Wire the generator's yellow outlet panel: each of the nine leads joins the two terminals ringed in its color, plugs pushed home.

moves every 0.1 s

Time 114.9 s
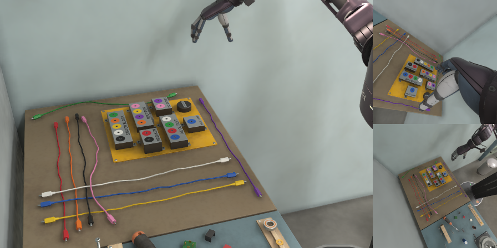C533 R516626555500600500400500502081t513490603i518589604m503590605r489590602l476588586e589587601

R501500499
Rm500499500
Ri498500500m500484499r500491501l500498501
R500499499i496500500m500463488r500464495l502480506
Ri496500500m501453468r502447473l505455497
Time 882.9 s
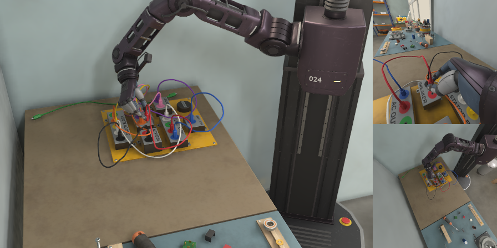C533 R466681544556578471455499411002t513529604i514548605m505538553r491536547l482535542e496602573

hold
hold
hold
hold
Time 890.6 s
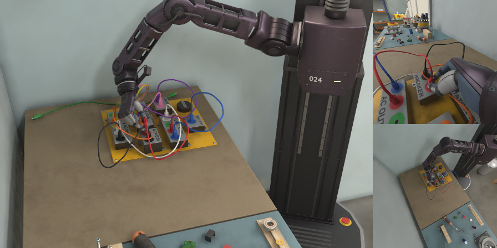C533 R465692543556578472454501411000t514530604i514548605m505538553r491536547l482535542e493609577

hold
hold
hold
R502504500501493500500
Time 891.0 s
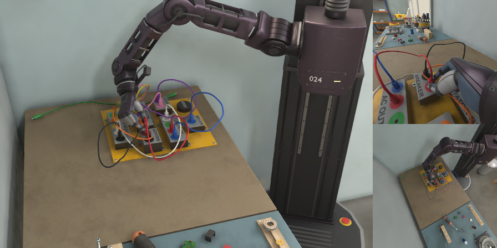C533 R465692543556578473455501410000t514530604i514548605m505538553r491536547l482535542e493610576

R501505500501486500500
R501506499501482500500
R501506500501484500500
R502506502501496500500
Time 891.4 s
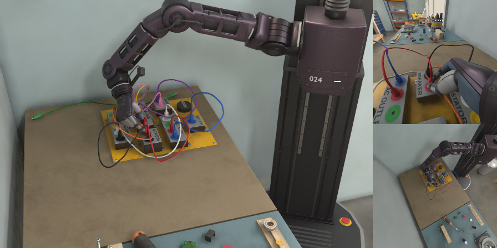C533 R465692543560578485474501403000t516530604i514547605m505538553r491536547l482535542e491615575

R503506504501510500500e501494508
R504505505501520500500
R504505505501522500500
R504506505501522500500
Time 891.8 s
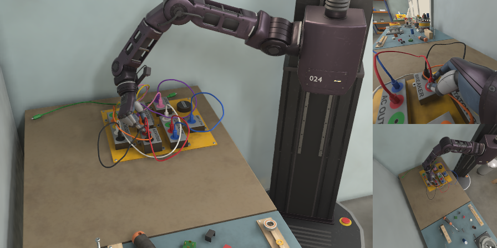C533 R465692543555578471452501412000t515530604i514548605m505538553r491536547l482535542e493610577

R504506504501522500500e505487501
R505505504501523500500e506486497
R505504504502521500500
R503504503502508500500
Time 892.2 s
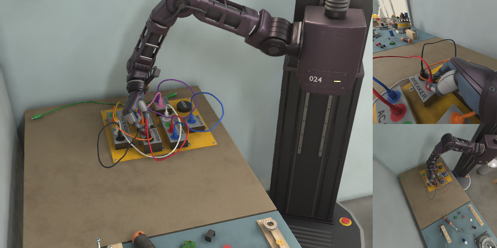C533 R465692544545578457430501429000t514530604i514548606m505538553r491536547l482535542e495604577

R501504501501494500500
R500504500501485500500
R501504500501482500500
R501504500501482500500
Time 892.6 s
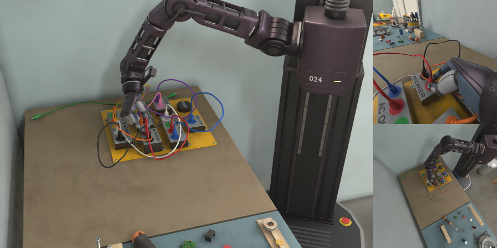C533 R465693544552578466444501417000t514530604i514548605m505538553r491536547l482535542e494607576

R501504500501483500500e494515503
R501504500501489500500
hold
hold
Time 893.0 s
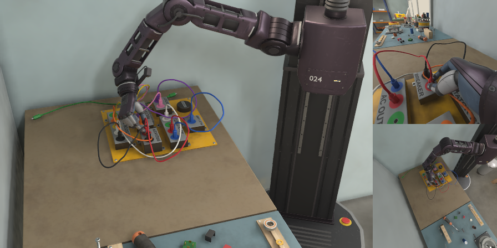C533 R465693543556578472455501411000t515530604i514548605m505538553r491536547l482535542e493610576

hold
R501504502501494500500
R501505501501488500500
R501506500501484500500
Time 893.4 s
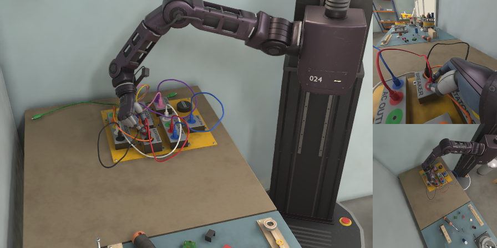C533 R465693543558578478464501407000t515530604i514547605m505538553r491536547l482535542e492612576

R501506501501486500500
R501506502501496500500
R502506503501508500500
R503506504501516500500
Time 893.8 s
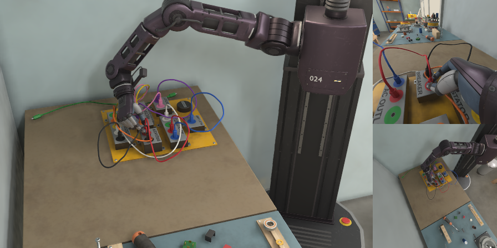C533 R465693543558578478465500406000t516530604i514547605m505538553r491536547l482535542e491614575

R503506505501519500500
R503506505501519500500e504488509
R503506505501519500500e504488509
R504506504502518499500
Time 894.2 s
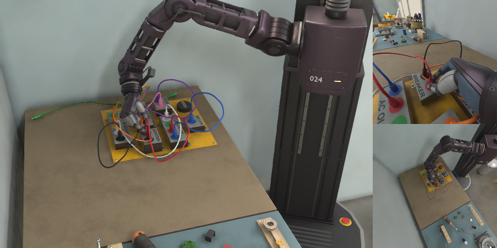C533 R465693543551578464443500418000t514530604i514547605m505538553r491536547l482535542e493608578

R503506504502516499500
R502506503502504500500
R501507502501491500500
R500507500501482500500
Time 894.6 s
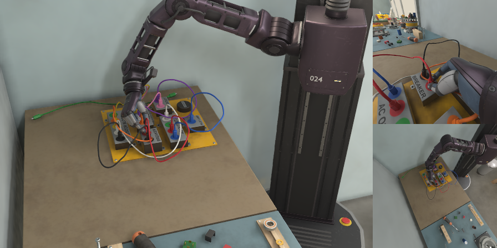C533 R465693543551578464442500419000t514530604i514548606m505538553r491536547l482535542e494607578

R500507500501481500500
R500506501502486500500
R501506502
hold
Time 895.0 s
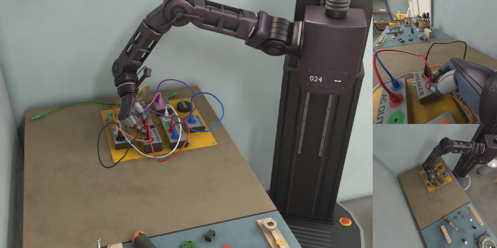C533 R465693543556578473455501411000t516530604i514547605m505538553r491536547l482535542e492611577

hold
R502505502t501529485i506469482m500500501r500500501l500500501
R502504502t499516494i503483492m500500503r500500503l501499503
R502503502t498500499i500500498m500499507r500498507l501498506
R502502503t497495501i499507500m500499508r500499504l501498506
R501501502t496494500i499507500
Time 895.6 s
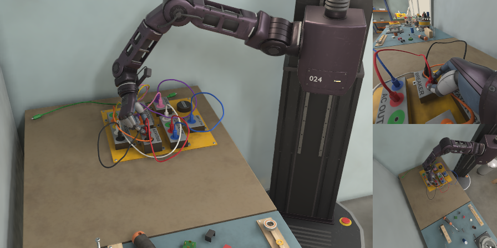C533 R465693544556578473455501411003t515528604i513551605m505537559r491534552l482533548e492611576

R501498501t497494501i499505501r500500502
R500495501t499498500i499504500m500500501l500500501
R499491501i500501500m500500501
R497488502499500501500i500499500r500500501
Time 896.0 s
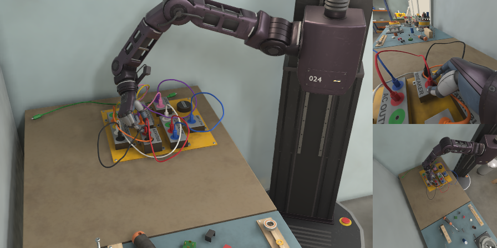C533 R465691545556578474455502411010t512524604i513556605m505537562r491534554l482533550e493609576

R496483502r500500501
R495478503
R496472502
R497466502
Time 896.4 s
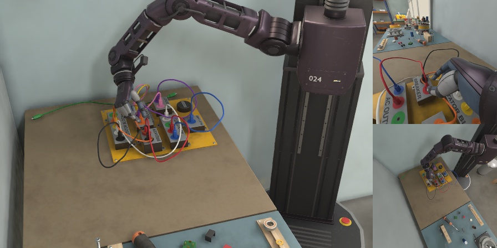C533 R463684545556579473455501411009t512524604i513555605m505537562r491534555l482533550e495605575

R499465501499500500500
R500471500
R501481499
R501491499
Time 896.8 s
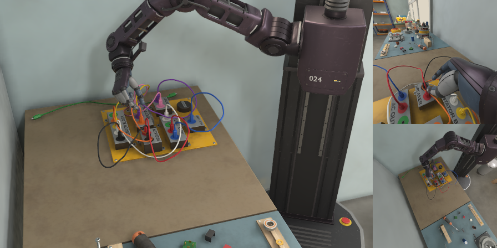C533 R462673546555578472455500411009t512524604i513555605m505537562r491534555l482533550e498599574

R501497500
hold
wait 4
R502500499
hold
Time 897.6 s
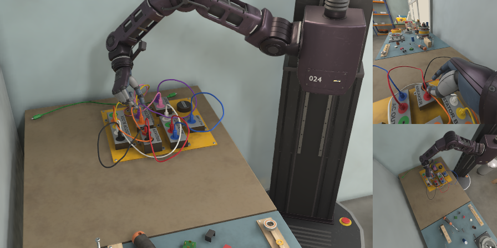C533 R462672546556578472455500411009t512524604i513555605m505537562r491534555l482533550e498599574

R501500499
hold
hold
hold
R502497500
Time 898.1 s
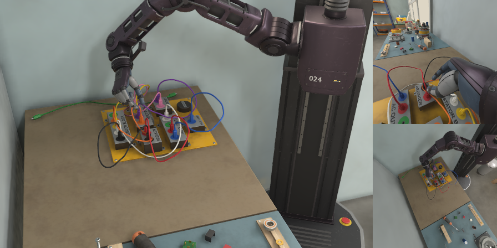C533 R462672545556578472455500411009t512524604i513555605m505537562r491534555l482533550e498599574

R502491500e499493503
R501482500e499484503
R501474500e499477502
R501470500e500474500
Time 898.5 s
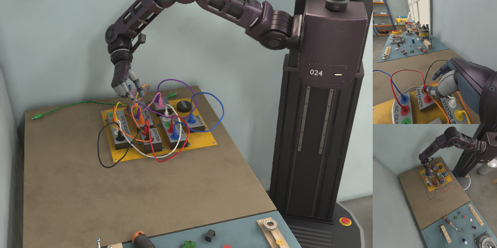C533 R462665546556578472455500411009t512524604i513555605m505537562r491534555l482533550e498593574

R501470499e501474500
R501474499e500477500
R501481500e498481501
R501489500e497488501
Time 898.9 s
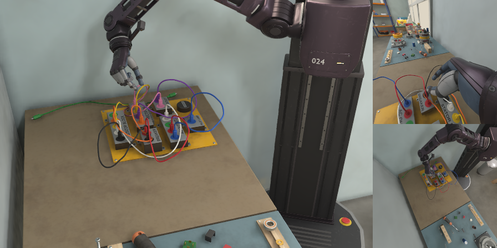C533 R462656545556578472455500411009t512524604i513555605m505537562r491534555l482533550e498583574

hold
hold
R501500500
hold
hold
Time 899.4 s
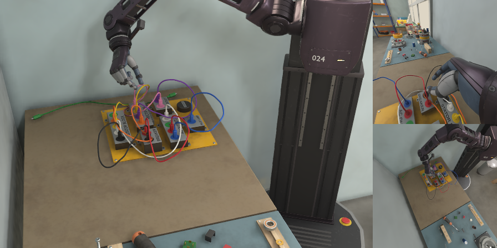C533 R462656545556578472455500411009t512524604i513555605m505537562r491534555l482533550e498582574

B503499498
B511497492
B524493482
B538488473
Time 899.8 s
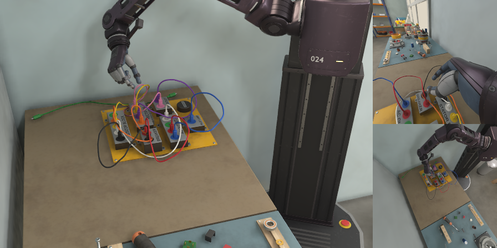C533 R459655546555578470453499412009t512524604i513555605m505537562r491534555l482533550e495582573

B549484465
B556482460
B559481457
B558482458
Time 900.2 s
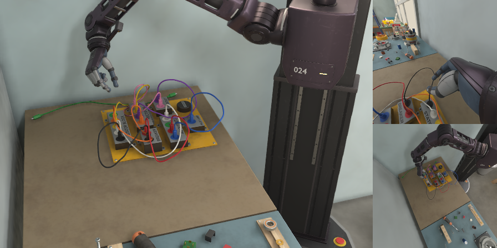C533 R441656542551578465443500418009t512524604i513555605m505537562r491534555l482533550e481582566

B554483461
B548485465
B538488472
B524492482
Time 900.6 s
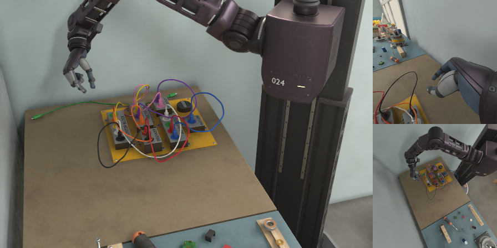C533 R427656541548578460436500423009t512524604i513555605m505537562r491534555l482533550e468582561

B511496492
hold
hold
hold
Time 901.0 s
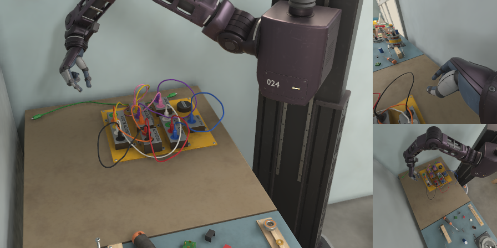C533 R424655542547578459434500425009t512524604i513555605m505537562r491534555l482533550e466582561

hold
hold
hold
hold
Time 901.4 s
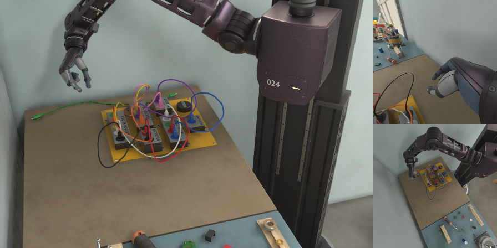C533 R424656542547578459434500425009t512524604i513555605m505537562r491534555l482533550e466582561

R502500501500502500500
R502500503500504501500
R502501508501509501500
R502502511502513501500
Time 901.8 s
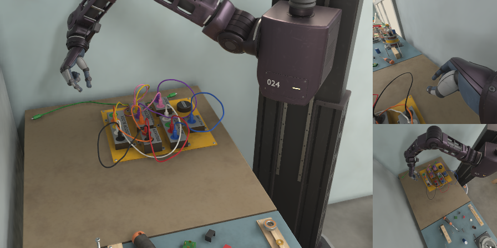C533 R424656544544579457430500429009t512524604i513555605m505537562r491534555l482533550e467581561

R503503514502517502500
R504503516502519502500
R504503517502520502500
R504503517503520501500e504492493
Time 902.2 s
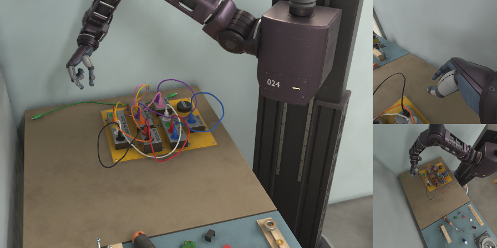C533 R425657549531581450415500447009t512524604i513555605m505537562r491534555l482533550e470576562

R504504517503520501500e501495486
R504504517503521501500e500497483
R504504516503520501500e501497489
R504504517503520501500e500498488
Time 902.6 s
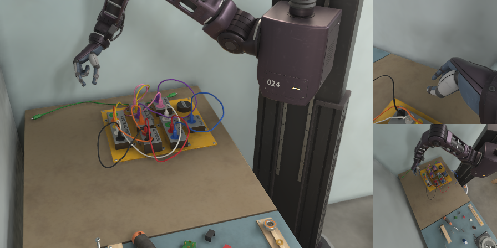C533 R425659556515583446404500473009t512524604i513555605m505537562r491534555l482533550e471574557

R504504517503520501500e498500486
R503504517504520501500
R503504516504521500500
R504503516503521500500
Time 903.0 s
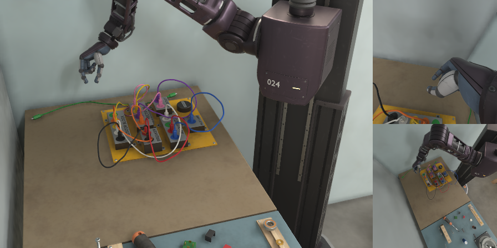C533 R426661562502585447400500496009t512524604i513555605m505537562r491534555l482533550e470573553

R504503516503520500500
R504504516503520499500
R503504515503520499500
R503504515503520499500
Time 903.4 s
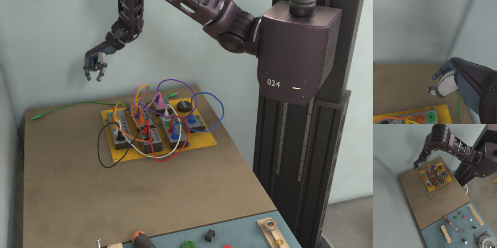C533 R427662569489587452403500523009t512524604i513555605m505537562r491534555l482533550e471573550

R503504515503520499500
R504504516503521499500e500501492
R503503516503521499500
R503503515503520499500
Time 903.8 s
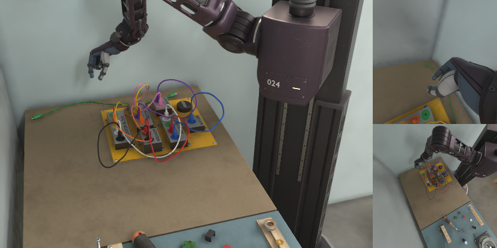C533 R427664576476589461415500552009t512524604i513555605m505537562r491534555l482533550e471573546

R503503515503520498500
R503504515502520498500
R503504515502521498500
R502505515502520498500
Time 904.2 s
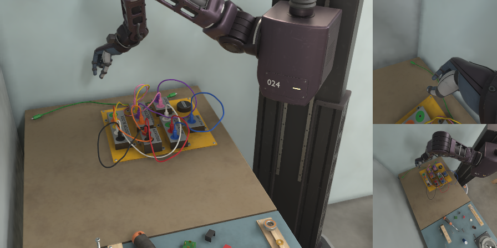C533 R428666582470590470429500570009t512524604i513555605m505537562r491534555l482533550e470575541

R502508516502520498500
R502512516502520497500
R503519517502521497500
R502524516502520497500
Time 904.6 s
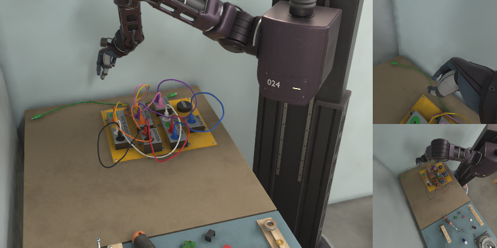C533 R428669589467592481451500587009t512524604i513555605m505537562r491534555l482533550e467580537

R502528516502520498500
R502529516501520497500
R502529517501521497500
R502529517500520497500
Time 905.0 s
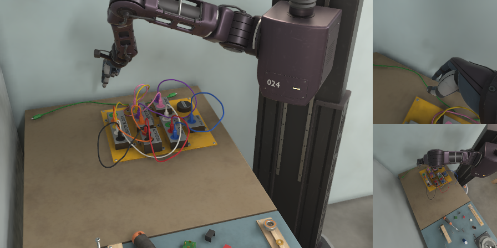C533 R429682596467594493479500598009t512524604i513555605m505537562r491534555l482533550e462591535

R502527516500519498500
R502523513500516498500
R502516510501512498500
R501510506501507499500
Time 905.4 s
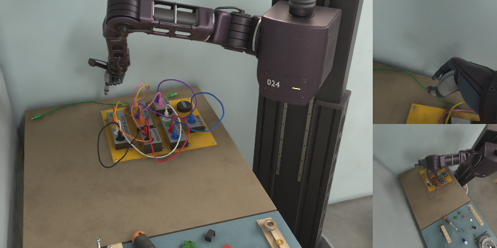C533 R429691602468595500500500600009t512524604i513555605m505537562r491534555l482533550e459601536

hold
R501501500500501500500
hold
hold
R501504500
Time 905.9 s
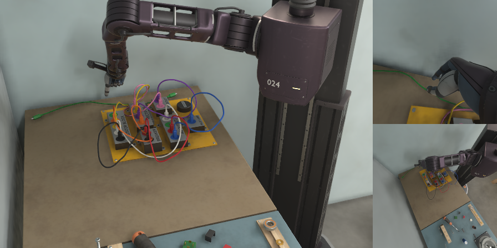C533 R429693603469595501504500600009t512524604i513555605m505537562r491534555l482533550e459602536

R501509500
R501517500
R500522499
R501522499
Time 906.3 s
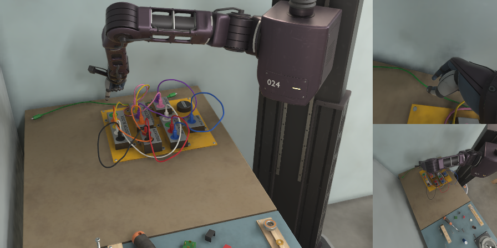C533 R429698603469595502504500600009t512524604i513555605m505537562r491534555l482533550e457608536

R501516499
R501510499
R501505499499500500500
R501502500
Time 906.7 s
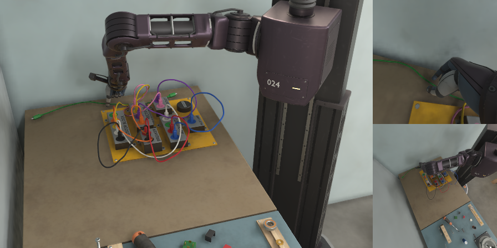C533 R429704602469595501504500600009t512524604i513555605m505537562r491534555l482533550e457613536

hold
hold
hold
Rt501504500i501495500
Rt500504500
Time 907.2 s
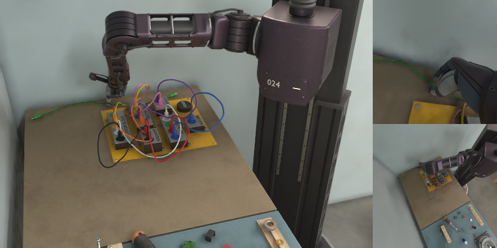C533 R429704603469595501504501600006t513526604i513553606m505537562r491534555l482533550e457612537

Rt500504500i500494500
Rt500504500i500494500
Rt500504500i500494500
Rt500504500i501493499
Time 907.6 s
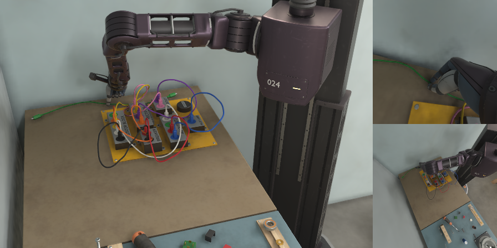C533 R429704603469595501504501600000t513530604i513548606m505537562r491534555l482533550e457612537

Rt500504500
Rt500504500i501494498
Rt500505500
Rt500505500
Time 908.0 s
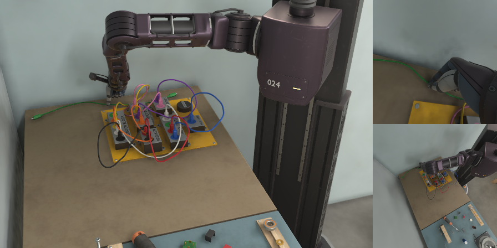C533 R429704602469595501504501600000t513533605i514542605m505537562r491534555l482533550e457612537

Rt500506500
Rt500508499
hold
Rt501509497i501496499
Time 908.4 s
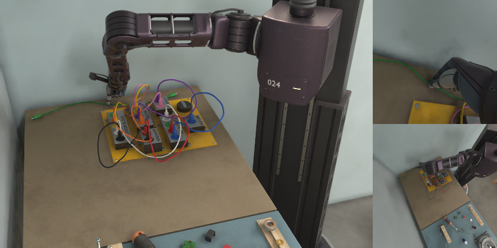C533 R429703602469595501504501600000t512534606i514543605m505537562r491534555l482533550e457612537

Rt501513496i502491497m500500498r500500499l500500499
Rt501517494i502487495m500500497r500500498l501500498
Ri502487495
Rm500500497r500500498l501500498
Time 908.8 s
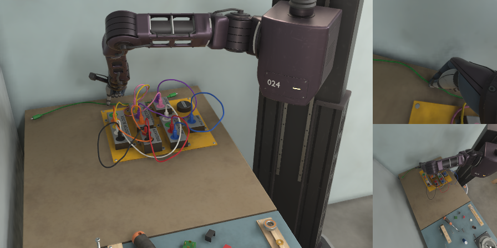C533 R429703602469595501504501600000t512537605i517542606m505537560r492534553l483533548e457612537

Rr500500498l500500498
R501499500t502515495i498488495m500500497r500500498l500500498
R501497500r500500498l500500498
R501494500t504513495m500500497r500500498l500500498
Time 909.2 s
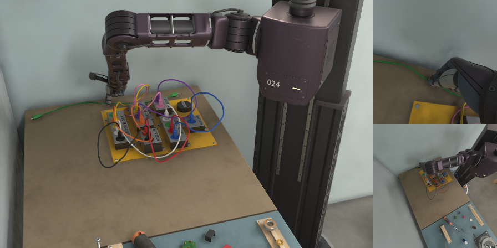C533 R429703603469595501504501600000t510540604i519538604m505538557r492534551l482533546e457612537

R501490500i498490495r500500498
R501489500m500500498r500501498l500501498
R501491500m500500498r500501498
R501494500t507512496m500500498
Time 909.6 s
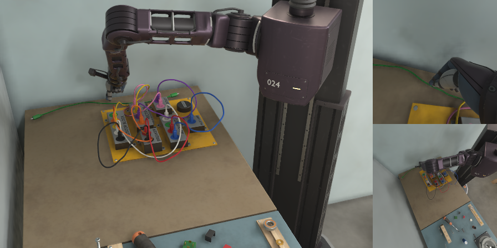C533 R429700603469595501504501600000t507541603i515538604m505538556r492535548l482534544e457609537

Rt506496501i499504501m500499500r500501501l500500501
Ri500504502m500498503r500500504l500499503
Rt506499500i501501501m500498504r500499505l501499504
Rt505501499i501499500r500499503
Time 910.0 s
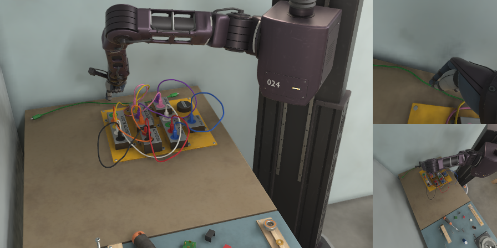C533 R429699603469595501504501600000t507539603i516539604m505536559r492534552l482533547e457608537

Rt504498501i500503501m500500502r500500502
Rt504498501i500503501m500500502r500500502l500500502
Rm500500502
Rt504498501i500503501m500500502
Ri500504501r500500501l500500501
hold
Rt503497500
Ri501505502
